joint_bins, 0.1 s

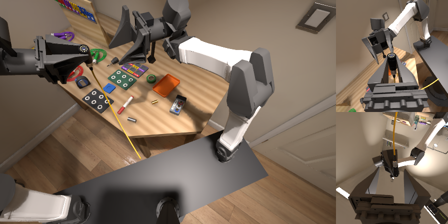R joints 18 12 94 -46 7 19, 404 -6 409, -21 98 6, -96 -20 -18, 66. L joints 11 9 65 76 20 103, 356 66 471, -1 -96 -29, -95 10 -30, 22. Camera 16 -23 689, 46 -17 -87, -35 -94 0

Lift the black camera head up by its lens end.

132 132 126 122 126 131 224 125 130 130 128 124 131 41
